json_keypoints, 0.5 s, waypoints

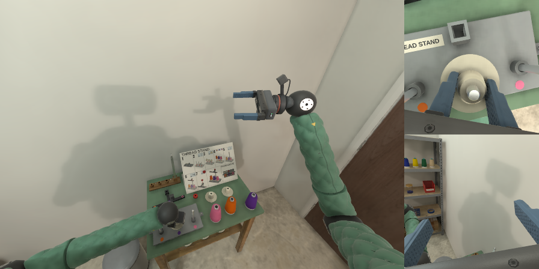R 619 -149 712, 18 98 -7, 94 -15 31, 110. L 531 122 88, 31 -5 -95, -13 -99 0, 36. Camera 151 -4 886, 84 -3 -54, -4 -100 0
{"right": {"points": [597.1, -266.9, 720.9, 558.4, -139.2, 691.9, 680.2, -159.2, 732.9]}, "left": {"points": [493.7, 127.2, 202.0, 527.7, 94.0, 88.3, 535.2, 149.5, 88.2]}}

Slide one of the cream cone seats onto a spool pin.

{"right": {"points": [597.1, -266.7, 721.0, 558.4, -139.1, 692.0, 680.2, -159.1, 733.0]}, "left": {"points": [493.8, 127.6, 169.1, 530.4, 112.2, 55.4, 533.0, 132.0, 55.4]}}
